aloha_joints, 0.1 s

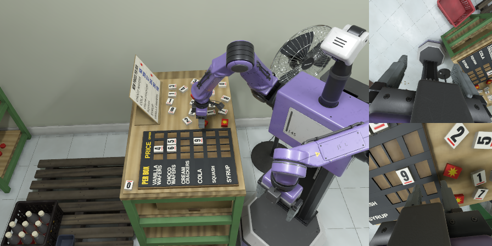R joints 149 0 -54 140 63 -36 -40, 231 -462 105, 0 -1 -100, -76 -65 0, 42. L joints 159 3 28 78 20 -102 58, 501 100 403, 0 0 -100, 0 -100 0, 94. Torso joints 787. Base. Camera 965 265 1262, -43 -51 -75, -72 69 -5
[2.779, 0.046, 0.486, 1.360, 0.349, -1.781, 1.019, 1.00, 2.596, 0.005, -0.939, 2.452, 1.100, -0.622, -0.700, 0.44, 0.787, 0.000, 0.000, 0.000]

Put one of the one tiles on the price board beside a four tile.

[2.780, 0.043, 0.488, 1.359, 0.351, -1.782, 1.021, 1.00, 2.599, 0.008, -0.943, 2.454, 1.099, -0.621, -0.705, 0.44, 0.787, -0.005, 0.000, -0.104]
